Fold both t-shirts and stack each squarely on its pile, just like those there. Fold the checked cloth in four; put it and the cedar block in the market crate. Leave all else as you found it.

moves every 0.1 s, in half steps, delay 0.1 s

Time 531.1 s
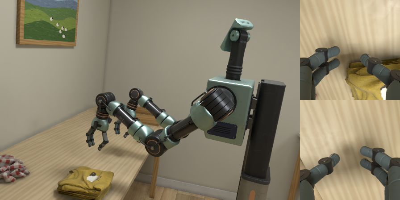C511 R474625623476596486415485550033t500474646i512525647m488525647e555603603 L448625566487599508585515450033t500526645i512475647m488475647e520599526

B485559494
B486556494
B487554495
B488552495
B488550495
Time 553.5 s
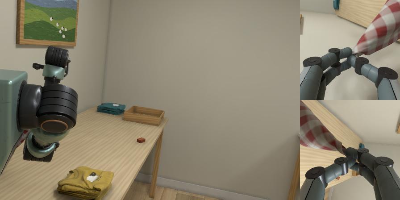C511 R402546550471547584488412545000t500501641i512501645m488502644e416594477 L323546533509546588500589454000t500504642i512495644m488496645e330594458

hold
R500498497
hold
hold
hold
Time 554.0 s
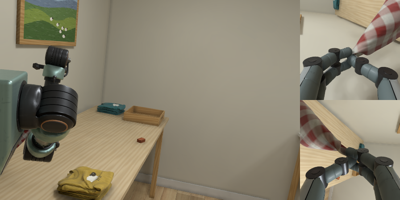C511 R402546550472547584488412545000t500502640i512501645m488502644e416594477 L324546533509546588500589454000t500504642i512495644m488496645e330594458

hold
hold
hold
hold
hold
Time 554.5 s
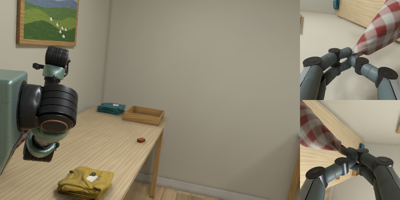C511 R402546550472547584488412545000t500502640i512501645m488502644e416594477 L324546533509546588500589454000t500504642i512495644m488496645e330594458

hold
hold
hold
hold
hold
hold
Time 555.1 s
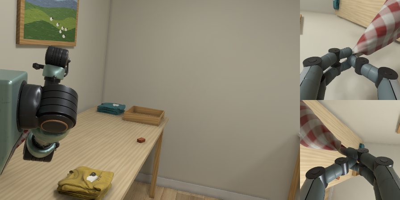C511 R402546550472547584488412545000t500502640i512501645m488502644e416594477 L324546533509546588500589454000t500504642i512495644m488496645e330594458

hold
hold
hold
hold
R507498497500498500500
R514496499 L500496497
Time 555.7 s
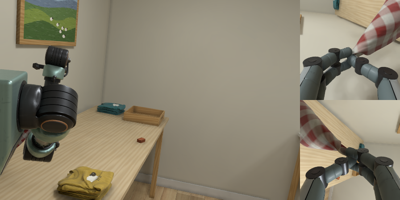C511 R402546550472547584488412545000t500502640i512501645m488502644e416594477 L324546533509546588500589454000t500504642i512495644m488496645e330594458

R527496501498496501500
R534496503498496501500 L502494496
R543494506498494501500 L503494495
R545494505498494501500 L502494493503500500500
R548494505498494501500 L501494494
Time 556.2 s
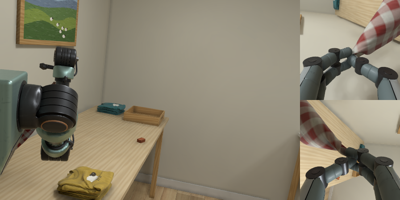C511 R408546551469547582486412545000t500502640i512501645m488502644e431594483 L324546533509546588500589454000t500504642i512495644m488496645e330594459

R547494503498492501500 L501494494
R547492503498492501500 L501494494502502499500
R548492505497494503500 L501494494
R545494505497494503500 L499494493503500500500
R545494505498492501500 L499494493
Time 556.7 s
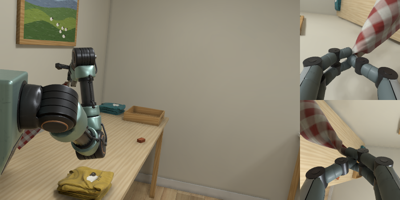C511 R421545553464549579485413547000t500502640i512501645m488502644e460590486 L324545532510545589500589455000t500504642i512495644m488496645e329594459

R547494503498492501500 L499496493
R547494503498494501500 L501494494501502502500
R541494503498494501500 L501494494503502500500
R535494502
R527494501501496502500 L496498495
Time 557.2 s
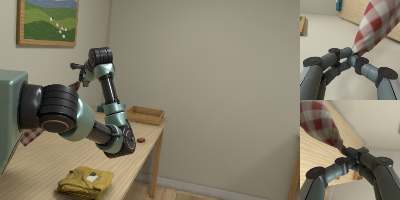C511 R432544554459550576483414547000t500502640i512501645m488502644e484583480 L324544531511543590499590457000t500504642i512495644m488496645e329594459

R518496500501496502500 L498496494
L499496496
R503498497
hold
hold
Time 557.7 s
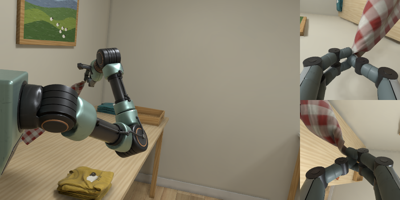C511 R437544555456549575483413547000t500502640i512501645m488502644e492580477 L324543531511543590499590457000t500504642i512495644m488496645e329594459

hold
hold
R497496497 L497498497
R495498497 L496498495
hold
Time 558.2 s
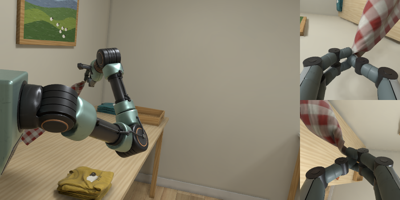C511 R437543555457549575483413547000t500502640i512501644m488502644e492580477 L324543531511543590499590457000t500504642i512495644m488496645e328594459

L497498497
hold
hold
hold
hold
hold
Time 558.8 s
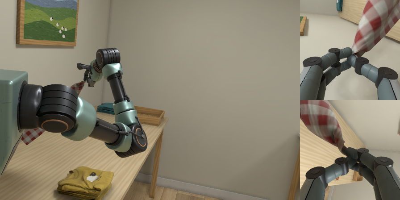C511 R437544555457549575483413547000t500502640i512501644m488502644e491580477 L324543531511543590499590457000t500504642i512495644m488496645e328594459

hold
B497496502
B492490505
R503496495500500500500 B487482509
B482476512
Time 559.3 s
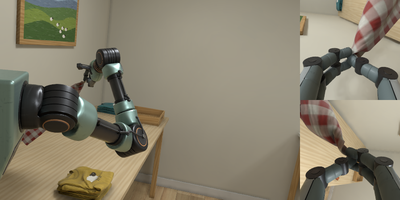C511 R437544555456550575482414547000t500502640i512501644m488502644e493580477 L324544529510543590500590457000t500504642i512495644m488496645e329594457

B478470515
B473463519
B470458521
B467453524
Ri500486492 B465451525
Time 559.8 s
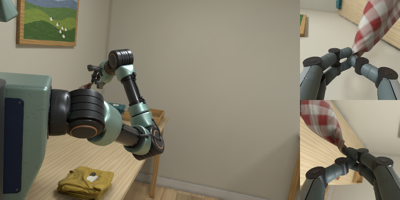C511 R448543548451550572479414546000t500502640i512501644m488502644e507580474 L337544516504543590502590457000t500504642i512495644m488496645e345594446

B461445528
B459442529
B458441530
B457440530
B456438531
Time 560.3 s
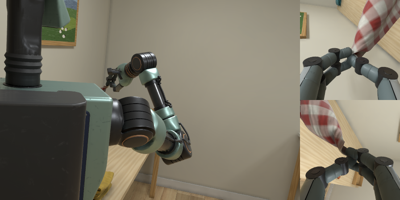C511 R467543539444550566474414543000t500502640i512501645m488502644e535580473 L360543495494543590507590458000t500504642i512495644m488497645e378594425

B457439531
B458441530
B459443529
Li500515493 B461446527
B463448526
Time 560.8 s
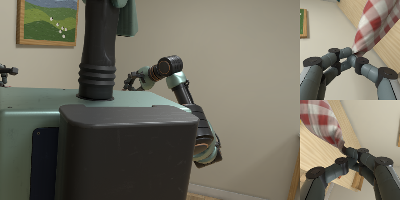C511 R485543533437550559470414540000t500502640i512501645m488502644e560580474 L384543477484543589511590459000t500504642i512495644m488497645e409594409

B466453524
B469458521
B473462519
B477468516
B481474514
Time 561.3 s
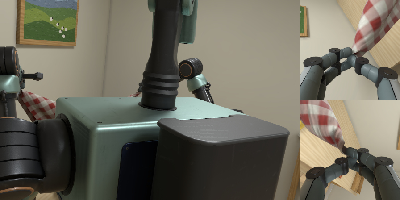C511 R499543530432550555467413538000t500502640i512501645m488502644e577580477 L403543467478543588514590460000t500504642i512496644m488497645e432594401

B485481510
B491487507
B496494503
B500495501
B504491501
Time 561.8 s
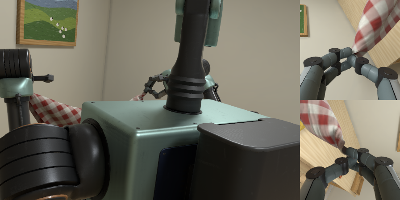C511 R503543529431550553466413537000t500502640i512501645m488502644e582580478 L408543464476543587515590460000t500504642i512496645m488497645e438594398

B507482502
B510474503
B512466504
B516458505
B518451506
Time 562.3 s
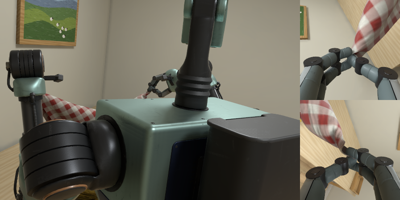C511 R509543541431550552466413536000t500502640i512501645m488502644e590580491 L415543475475543587516590460000t500504642i512496645m488497645e447594410

B520446507
B522441508
B524437508
B526433509
B526431509
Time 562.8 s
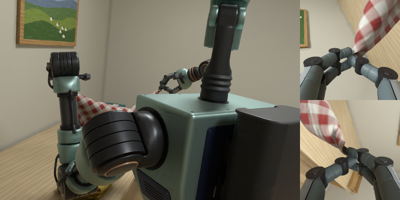C511 R522543568429550550465413535000t500502640i512501645m488502644e605580520 L430543499472543586517590461000t500504642i512496645m488497645e464594435

B527430509
B526430509
B526432509
B525434508
B524438507
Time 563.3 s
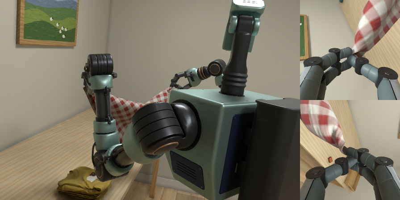C511 R537543600428550548464413534000t500502640i512501645m488502644e621580555 L447543528470543585518590461000t500504642i512496645m488497645e483594465

Rm500485492 B521442507
B520445507
B518453506
B516459505
Ri500485491 B513467505
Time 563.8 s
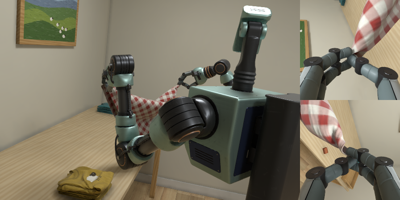C511 R548544624427550546463413534000t500502640i512502645m488502644e632580580 L460543550468543584519590461000t500504642i512496645m488497645e496594488

B509475504
B506482502
B503491501
hold
hold
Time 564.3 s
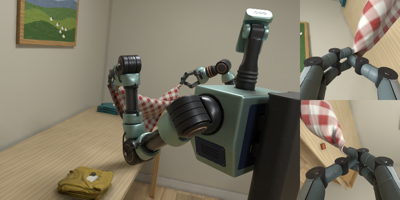C511 R551543631426550546463413533000t500502640i512502645m488502644e635580588 L463543557467543584519590462000t500504642i512496645m488497645e500594494

hold
hold
hold
hold
hold
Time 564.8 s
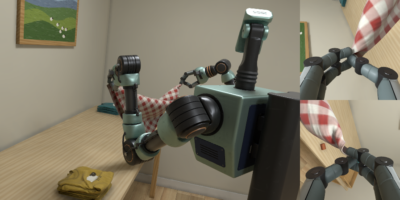C511 R551544631426550546462414533000t500502640i512502645m488502644e636580588 L463543556467543584519590462000t500504642i512496645m488497645e500594494

hold
hold
hold
B502500500
B509499500
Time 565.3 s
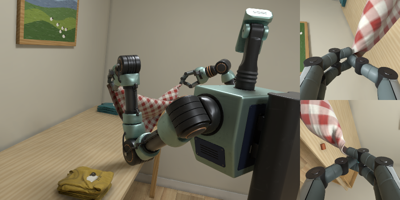C511 R551543631426550546462413533000t500502640i512502645m488502644e635580588 L463543556467543584519590462000t500504642i512496645m488497645e500594495

B519497500
B530495500
B540493500
B547492500
B553492500
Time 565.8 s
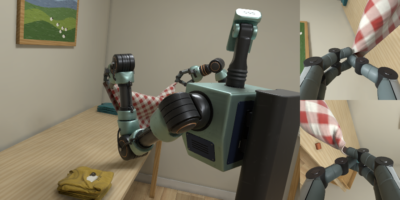C511 R543543643426550546462413533000t500502640i512502645m488502644e629580598 L455544568467543584519590462000t500504642i512496645m488497645e494594504

B560491500
B563490500
B563490501
B563490501
B560490500
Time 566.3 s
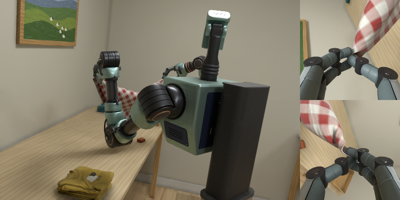C511 R524544673426550545462414533000t500502640i512502645m488502644e610580629 L437544598467543584520590461000t500504642i512496645m488497645e475594536

B558490500
B551492500
B544493500
B537494500
B527496500
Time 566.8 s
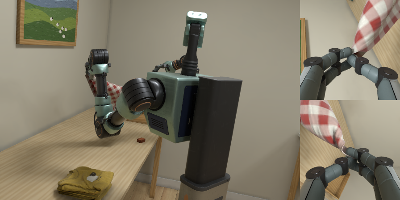C511 R511544695426550546462414533000t500502640i512502645m488502644e597579652 L423544620467543584519590462000t500504642i512496645m488497645e461594558

B516498500
hold
hold
hold
hold
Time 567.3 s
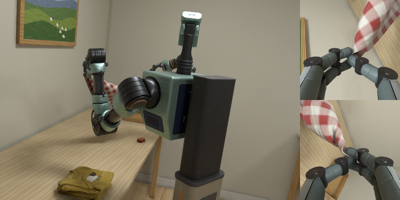C511 R509543697426549546462413533000t500502640i512502645m488502644e595579655 L422543622467543584519590462000t500504642i512496645m488497645e459594561

hold
hold
hold
hold
hold
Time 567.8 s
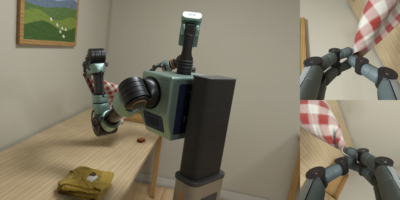C511 R509544698426550546462414533000t500502640i512502645m488502644e594580655 L421544623467543584519590462000t500504642i512496645m488497645e459594561

hold
hold
R499500498 L499500498
hold
hold
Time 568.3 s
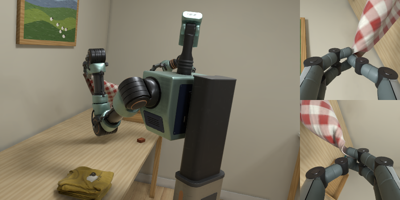C511 R509544698426550546462414533000t500502640i512502645m488502644e594580655 L421544623467543584519590462000t500504642i512496645m488497645e459594561

hold
hold
hold
hold
hold
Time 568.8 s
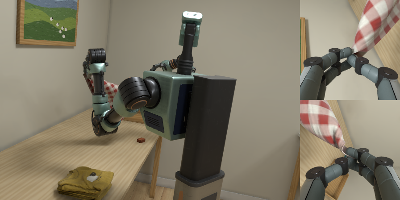C511 R509544698426550546462414533000t500502640i512502645m488502644e594580655 L421544623467543584519590462000t500504642i512496645m488497645e459594561

hold
hold
hold
hold
hold
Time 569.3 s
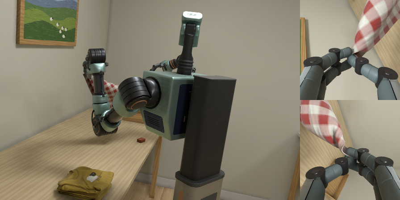C511 R509544698426550546462414533000t500502640i512502645m488502644e594580655 L421544623467543584519590462000t500504642i512496645m488497645e459594561

hold
hold
hold
hold
hold
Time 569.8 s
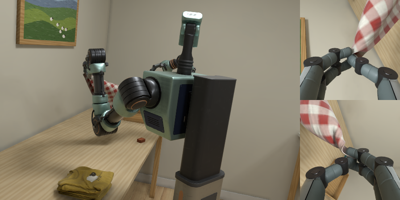C511 R509544698426550546462413533000t500502640i512502645m488502644e594580655 L421544623467543584519590462000t500504642i512496645m488497645e459594561

hold
hold
R501502494 L501502494
R501506492499500498500 L501508492499500498500
R501512489499502498500 L501512489
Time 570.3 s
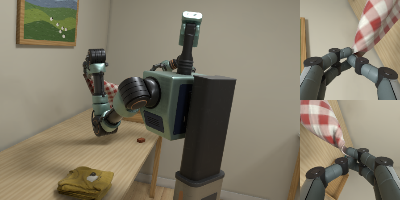C511 R509544698426550546462414533000t500502640i512502645m488502644e594580655 L421544623467543584519590462000t500504642i512496645m488497645e459595561

R503516487499502498500 L503516487497498497500
R503520485499502496500 L501522486497498497500
R503524485499502496500 L503526485496498495500
R500530482498504494500 L503532482496498495500
R502536480496504495500 L504536479496498495500
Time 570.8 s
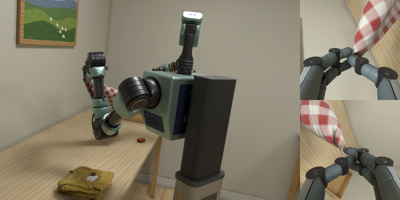C511 R509550695429553546461415535000t500502640i512502645m488502644e596582653 L422550620467546582523589459000t500504642i512496645m488497645e460598558

R502542477496504495500 L504542479493498495500
R504546479498504494500 L504546479492498494500
R504548479497504493500 L505550478494496492500
R502550477495506491500 L504552479492496491500
R502554477494506492500 L502554480492498491500
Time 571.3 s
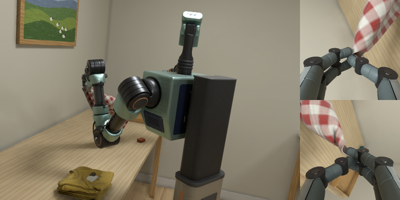C511 R510564690434559548457419541000t500502640i512502645m488502644e598589648 L423564615468553578529584455000t500504642i512495645m488497645e464606551

R502554480494504492500 L502554480490498490500
R502554480492502491500 L502556480488498489500t500482489
R502554480492502491500 L503554482490498488500
R502558483492504491500 L502556483490498488500
R502558483492504491500 L500558484490498488500
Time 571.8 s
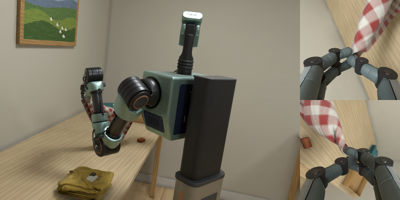C511 R510579686440566545453425547000t500502640i512502645m488502644e596598642 L424579611473563573538576448000t500504642i512495645m488497645e465612542

R501554486491502492500 L500556487488498489500
R501554492492502494500 L500554490490496490500t500482489
R497552500495502494500 L497550500491496492500
R492550506495502494500 L494550508491496492500
R483546517495502494500 L482548519491498495500
